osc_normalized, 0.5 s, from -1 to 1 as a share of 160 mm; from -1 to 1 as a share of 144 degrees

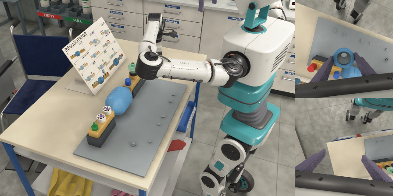R 406 -211 403, 0 0 -100, 0 100 0, 128. L 418 221 208, -1 0 -100, -72 69 0, 72. Base. Camera -293 1119 984, 50 -59 -64, -77 -64 -1

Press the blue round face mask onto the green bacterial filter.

[0.000, 0.000, 0.000, 0.000, 0.000, 0.000, -1.00, 0.727, -0.054, 0.183, 0.000, 0.000, 0.000, 0.02, 0.000, 0.000, 0.000]
